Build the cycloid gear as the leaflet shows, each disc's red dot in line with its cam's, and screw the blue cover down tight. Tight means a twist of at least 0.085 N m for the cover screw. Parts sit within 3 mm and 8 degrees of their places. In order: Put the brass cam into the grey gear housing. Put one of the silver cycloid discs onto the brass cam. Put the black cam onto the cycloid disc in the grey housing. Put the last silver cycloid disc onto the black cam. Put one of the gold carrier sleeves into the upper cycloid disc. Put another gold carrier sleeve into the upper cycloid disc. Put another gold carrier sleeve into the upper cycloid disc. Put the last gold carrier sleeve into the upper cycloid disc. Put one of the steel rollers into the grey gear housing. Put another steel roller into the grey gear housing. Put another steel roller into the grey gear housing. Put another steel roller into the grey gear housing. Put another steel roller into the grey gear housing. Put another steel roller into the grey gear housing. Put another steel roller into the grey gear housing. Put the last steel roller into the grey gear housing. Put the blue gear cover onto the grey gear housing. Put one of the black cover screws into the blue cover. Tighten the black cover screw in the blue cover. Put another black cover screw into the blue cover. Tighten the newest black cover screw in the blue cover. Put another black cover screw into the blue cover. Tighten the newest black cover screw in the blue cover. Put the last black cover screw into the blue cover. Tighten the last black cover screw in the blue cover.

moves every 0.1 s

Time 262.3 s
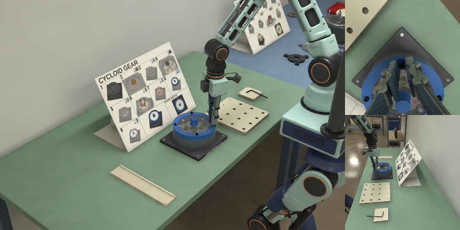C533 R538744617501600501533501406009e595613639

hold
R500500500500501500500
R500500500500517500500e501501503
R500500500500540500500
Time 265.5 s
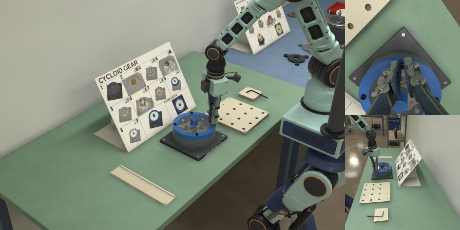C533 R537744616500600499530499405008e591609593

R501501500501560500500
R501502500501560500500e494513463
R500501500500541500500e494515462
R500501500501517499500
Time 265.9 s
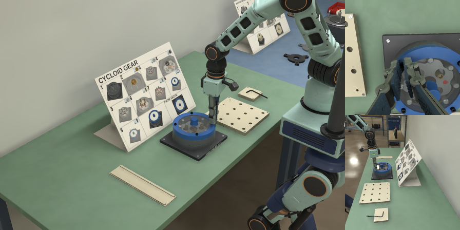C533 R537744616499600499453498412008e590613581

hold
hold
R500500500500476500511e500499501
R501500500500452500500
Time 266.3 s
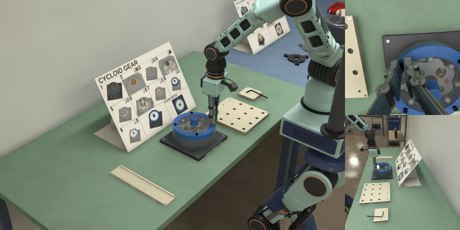C533 R537744616500600499461499408009e589614579

R501500500500443500500
R500500500500443500500
R500499500500444500500
R500499500500444500500
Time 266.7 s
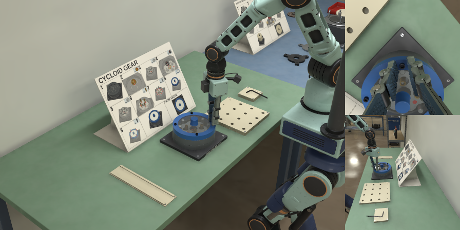C533 R538744616500600500543500410019e591610587

R500500500500444500500
R500500500499443500500
R500500500500444500500
R500499500500443500500
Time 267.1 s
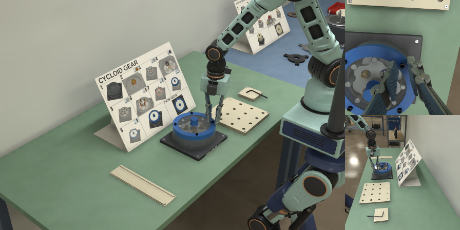C533 R538744616500600500596500473019e592608595

R500500500500445500500
R500500501500444500500
R500500500500444500500
R500500500500444499500
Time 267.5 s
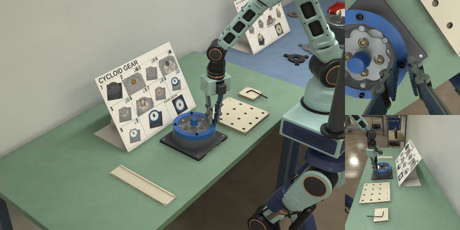C533 R538744616499600500585500553019e593607602

R500500500500444499500
R500500500500444500500
R500500500499445500500
R500500500500444500500
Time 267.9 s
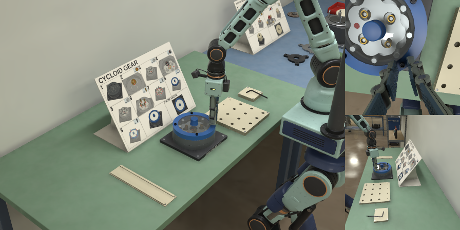C533 R538744616500600500517500599019e593607608

R500500500500444500500e501500509
R500500500500444500500
R500500500500444500500
R500500500500444500500
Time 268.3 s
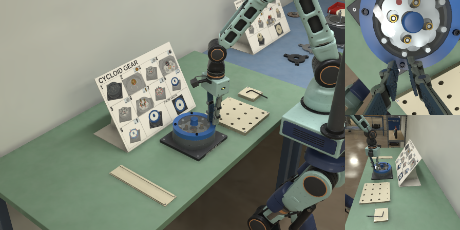C533 R538744616500600500438500578019e593607613

R500500500500444500500
R500500500500444500500
R500500500500445500500
R500500500500444500500
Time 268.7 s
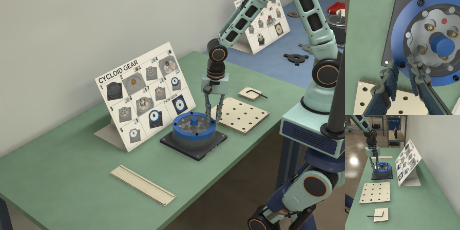C533 R538744617500600500400500506019e594607618

R500500500500444500500
R500501500500444500500e500502511
R500501500500445500500
R500500499500444500500
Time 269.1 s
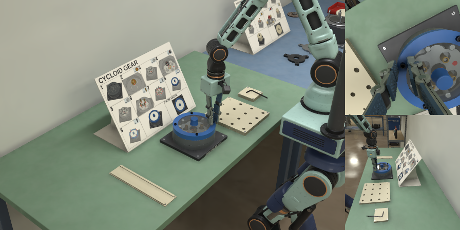C533 R538744617500600501429500430019e594608624

R500500500500444500500
R501500500500443500500
R500501500500444500500e501507525
R500501500500448500500e501512536
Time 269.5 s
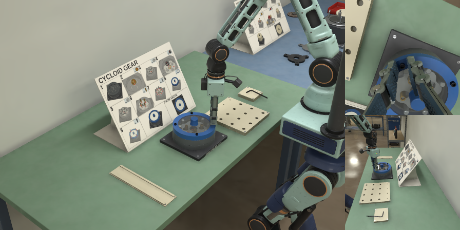C533 R538744617500600501505501400019e595610632

R500500500500468500500
R500499500499489500500
hold
hold
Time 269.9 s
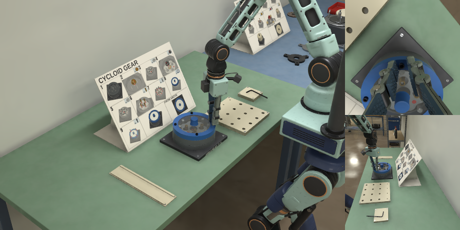C533 R538744617500600501534500406019e595612639

R500500500500501500481
R500500500
hold
hold
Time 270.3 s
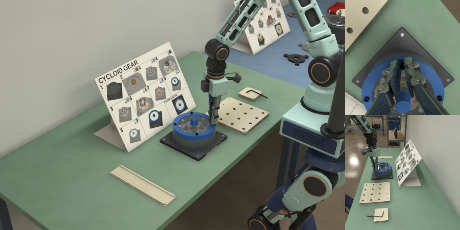C533 R538744617500600501533501406009e595612639

R500500499
hold
R500500499500504500500e500502504
R500500499500524500500e500502503
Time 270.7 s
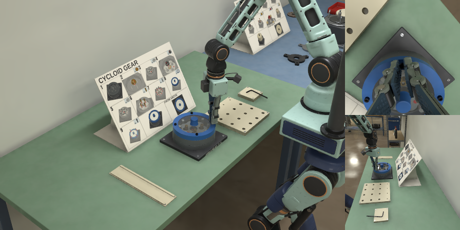C533 R538744617500600501531501405008e595612640

R500500500500546500500
R499500500500557500500
R500501500500559500500
R499500500500560500500e498492476
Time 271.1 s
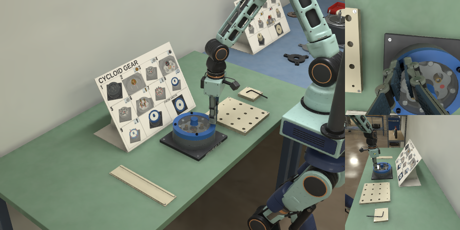C533 R538744617500600500456500410008e595610634

R499500500500559500500
R499500500501560500500
R499500500501560500500
R500500500500560500500
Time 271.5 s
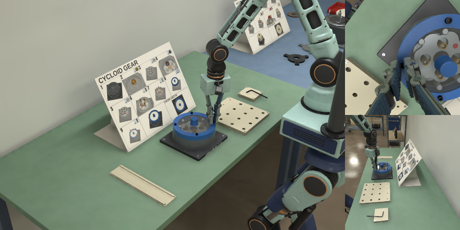C533 R538744617500600501402500479008e594608625

R500500501500559500500
R500500501500559499500
R500500501500560499500
R500500501500560500500
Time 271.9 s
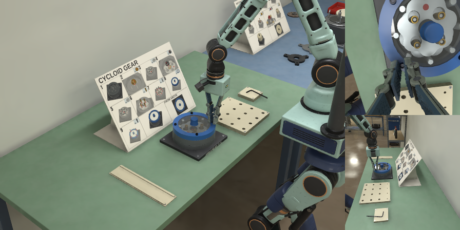C533 R538744616500600500422500563008e594607619

R500500501501559500500
R500500501501560500500
R500500501500560500500
R500500500500559500500
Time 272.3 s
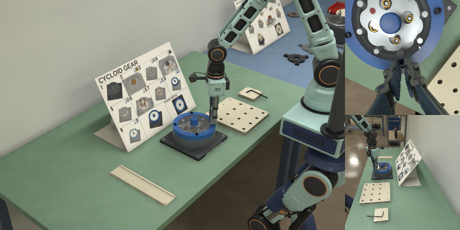C533 R538744616500600500500500600008e593607613

R500500500500559499500
R500500500500559500500
R501500500500559500500
R501500500500559500500
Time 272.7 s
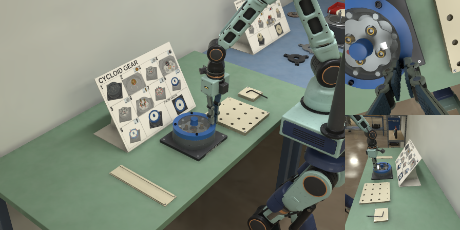C533 R538744616500600500578501563008e593607607

R500500500500560499500
R500500500500560499500
R500500500501559500500
R500500499501559500500
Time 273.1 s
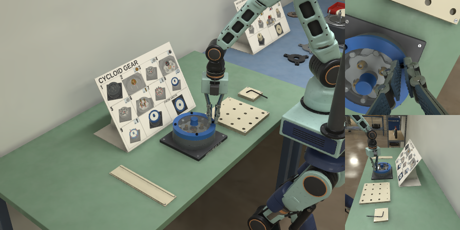C533 R538744616500600499598500478008e592607601

R500500499500560500500
R500501500500560500500
R500501500500559500500
R500501500501560500500
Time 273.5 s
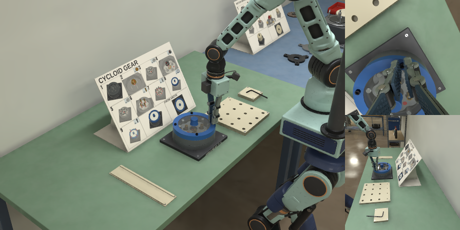C533 R538744616500600499544499410008e591608595

R500501500501559500500
R500501500500559500500e496509472
R500502500500556500500e493516459
R500501500501535499500
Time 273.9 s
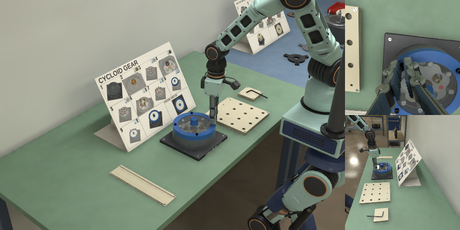C533 R538744616499600498460498408008e590612583

R499501500501513499500
Re498503494
hold
hold
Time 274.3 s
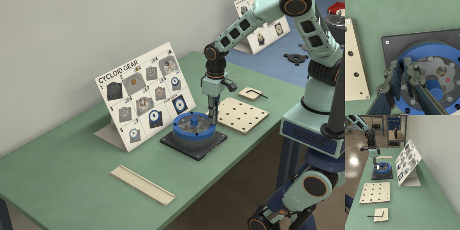C533 R537744616500600499449499414008e589614579

R500501500500475500511e501500500
R500500500500451500500
R500500500500443500500
R500500501500443501500
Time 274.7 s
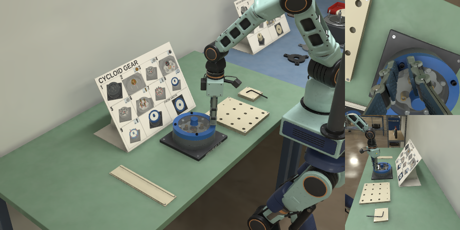C533 R537744616500600499503499400019e590612583

R500500500500444501500
R501500500500444500500
R500500500500444500500
R500499500500444500500
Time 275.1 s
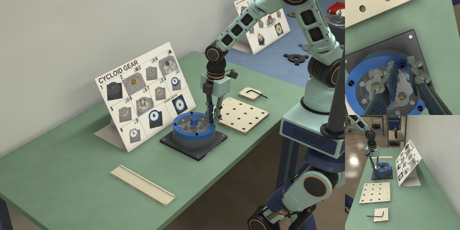C533 R538744616500600500577500436019e591609592

R500500500500445500500
R500500500500444500500
R500500501500444499500
R500500500500445499500
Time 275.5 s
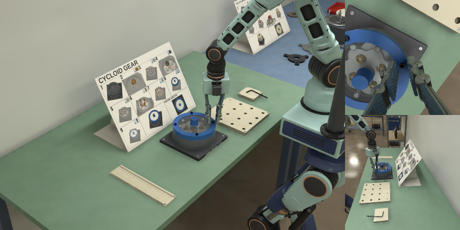C533 R538744616500600500599500515019e592608598

R500500500500445500500
R500500500499444500500
R500500500499444500500
R500500500500444500500
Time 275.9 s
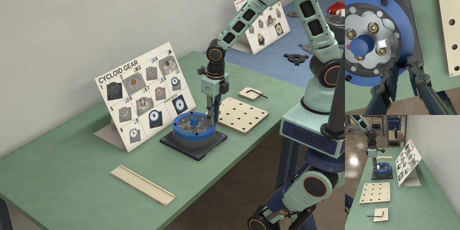C533 R538744616500600500555500583019e592607605

R500500500500445500500
R500500500500444500500
R500500500500444500500
R500500500500443500500
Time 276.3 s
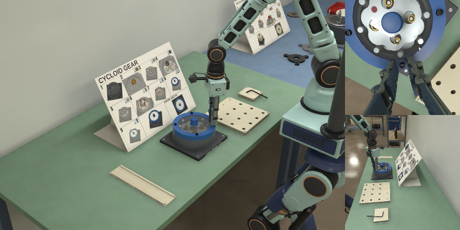C533 R538744616500600500475500597019e593607611

R500500500500445500500e500500509
R500500500500444500500
R500500500500444500500
R500500500500443500500
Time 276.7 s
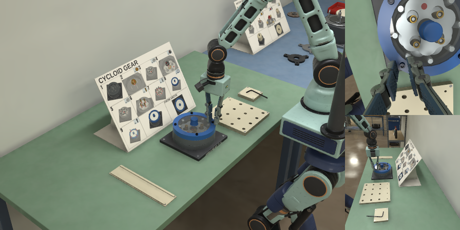C533 R538744617500600500412500547019e593607615

R500500500500443500500
R500500500500444500500
R500500500500444500500
R500500500500445500500
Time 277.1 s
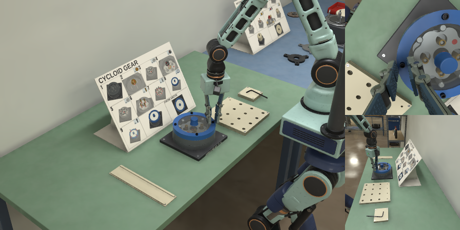C533 R538744617500600501406500465019e594608621

R500501500500444500500e500502512
R500501500500445500500
R500500499500444500500
R501500500500444500500
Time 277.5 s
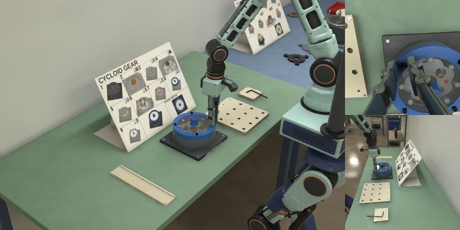C533 R538744617500600501464501407019e594609627

R501501500500444500500e501508525
R500501500500448500500e501513537
R500500501500468500500
hold
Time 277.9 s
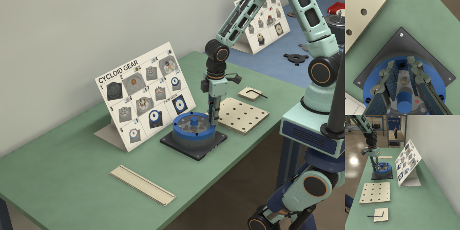C533 R538744617500600501532501405019e595612639

hold
hold
R500500500500500500481
hold
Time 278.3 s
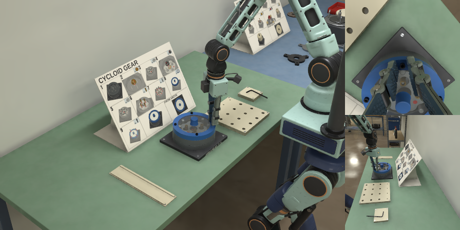C533 R538745617500600501533501406018e595612639

hold
hold
hold
hold
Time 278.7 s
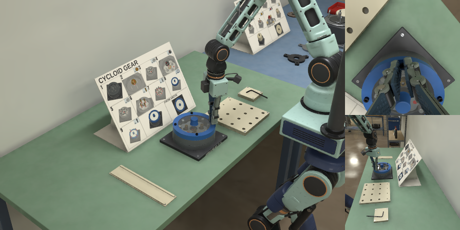C533 R538745617500600501533501406009e595612639

R500500500499504500500e500502505
R499499500499524500500e500502503
R499499500500546500500
R499499500500557500500
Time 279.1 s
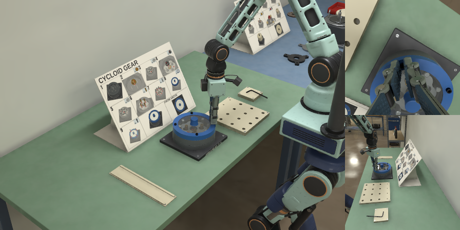C533 R538745617500600500499500400008e595612638

R499499500501560500500
R499499500501560500500
R499499500500560500500
R499499500500560500500
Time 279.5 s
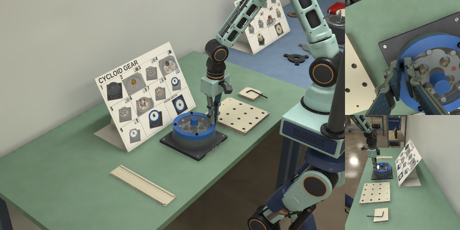C533 R538744617501600500421501438008e594609630

R499499500501559500500
R500499500501559500500
R500499500500560500500
R500499501500560500500
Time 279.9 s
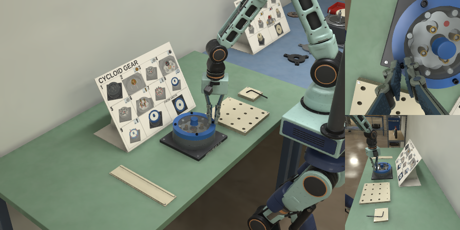C533 R538744617500600500403500523008e594608623

R500499501501559500500
R500499501501560500500
R500499501500559500500
R500499500500559500500
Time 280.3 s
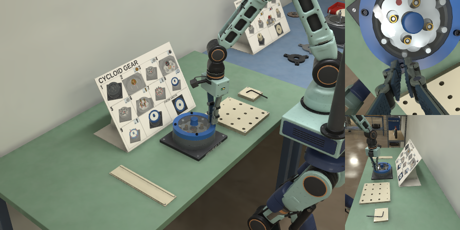C533 R538744616500600500456500590008e593607616

R500499500500560500500
R500499500500560500500
R500499500500560500500
R500499500500560500500
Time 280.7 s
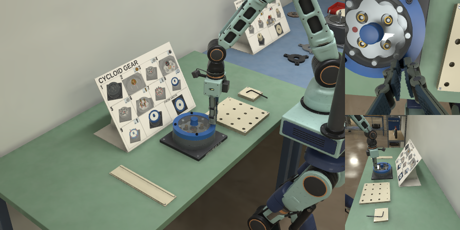C533 R537744616500600500544500590009e593607611

R501499500500559500500
R501500500500560500500
R501500499500560499500
R500500499500559499500
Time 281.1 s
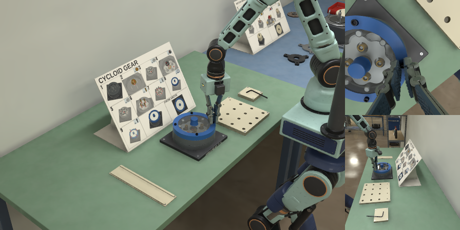C533 R538744616500600500597500523008e592607605

R500500500500560500500
R500500500501561500500
R500500500501561500500
R500501500500559500500
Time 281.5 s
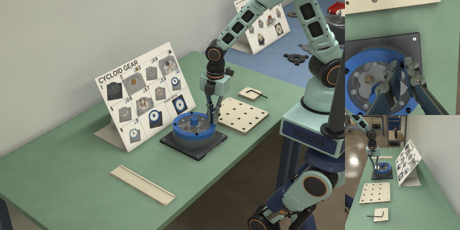C533 R537744616500600500579500438008e592608598

R500501500500560500500
R500501500500561500500e497505479
R500501500501560500500
R501501500501560500500e496509472
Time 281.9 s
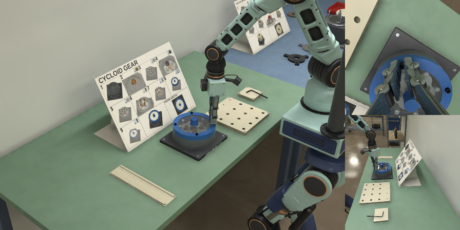C533 R537744616500600499500499400008e591609591

R501501500500555499500e494515460
R500501500500534500500
R499501500501513500500
Re498503493
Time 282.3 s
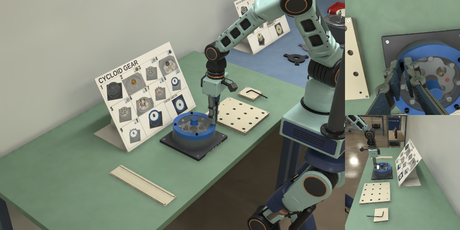C533 R537744616499600499450499413009e589613580

hold
hold
R500501500500500500510
hold
